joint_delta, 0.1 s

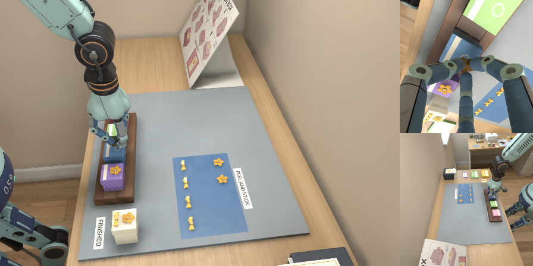R joints 4 14 126 0 33 0, 370 -28 105, 1 -1 -100, 100 -7 1, 11, tips 0 -12 146, 12 7 146, -13 7 146. Torso joints 291. Base. Camera 442 -677 673, 15 74 -66, 98 -20 1

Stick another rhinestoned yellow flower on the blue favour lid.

R500503502500495507489t500503498i494497497m505498498 B500500500
